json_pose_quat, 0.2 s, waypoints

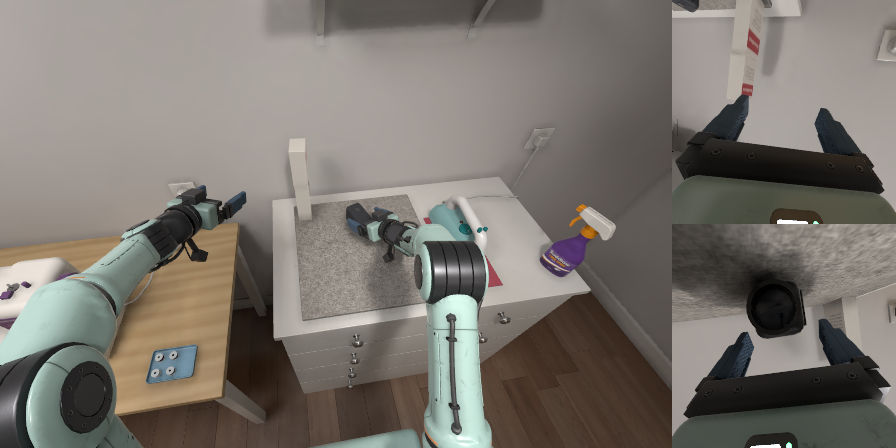R 625 -195 76, 83 31 -46, -35 94 0, 92. L 566 184 283, 87 -33 -36, 36 93 0, 94. Camera 32 -12 753, 65 -10 -76, -15 -99 0
{"right": {"position": [0.625, -0.195, 0.076], "rotation": [0.513, -0.152, 0.840, 0.091], "gripper": 0.092}, "left": {"position": [0.566, 0.184, 0.283], "rotation": [0.555, 0.149, 0.812, -0.103], "gripper": 0.094}}

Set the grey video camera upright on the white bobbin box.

{"right": {"position": [0.627, -0.196, 0.056], "rotation": [0.513, -0.152, 0.840, 0.090], "gripper": 0.076}, "left": {"position": [0.566, 0.183, 0.284]}}
